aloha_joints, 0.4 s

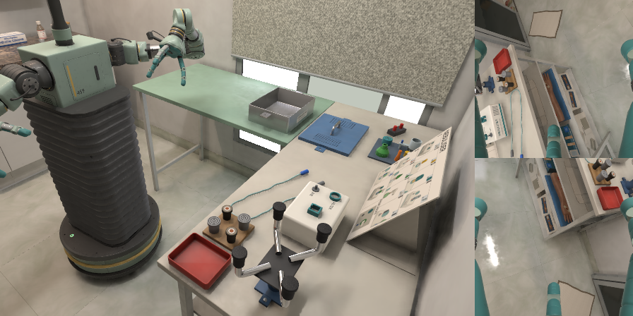R joints -6 68 55 114 -109 116 -151, 367 -446 254, 59 52 -62, 69 -73 4, 142, tips 0 -82 147, 71 41 147, -71 41 147. L joints 89 45 -51 113 -95 92 -147, 440 77 318, 11 -73 -67, -95 12 -28, 142, tips 0 82 147, 71 -41 147, -71 -41 147. Torso joints 334. Base. Camera 1192 -776 705, -37 74 -57, 88 47 4
[1.554, 0.791, -0.896, 1.976, -1.650, 1.607, -2.567, 1.00, 0.000, 0.082, 0.147, 0.071, -0.041, 0.147, -0.071, -0.041, 0.147, -0.097, 1.192, 0.959, 1.994, -1.897, 2.019, -2.630, 1.00, 0.000, -0.082, 0.147, 0.071, 0.041, 0.147, -0.071, 0.041, 0.147, 0.334, 0.000, 0.000, 0.000]

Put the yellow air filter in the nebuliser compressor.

[1.552, 0.790, -0.898, 1.968, -1.650, 1.607, -2.575, 1.00, 0.000, 0.082, 0.147, 0.071, -0.041, 0.147, -0.071, -0.041, 0.147, -0.093, 1.196, 0.947, 1.992, -1.896, 2.010, -2.626, 1.00, 0.000, -0.082, 0.147, 0.071, 0.041, 0.147, -0.071, 0.041, 0.147, 0.334, 0.011, -0.004, -0.015]
